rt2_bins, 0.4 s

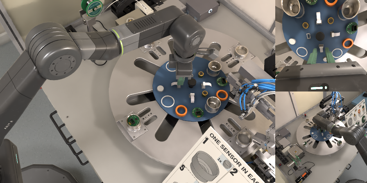R 789 86 59, 0 0 -100, -39 -92 0, 27. Base. Camera 479 -371 877, 16 48 -86, 93 -36 -3

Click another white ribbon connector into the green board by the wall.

0 128 128 108 128 128 126 192 128 128 128
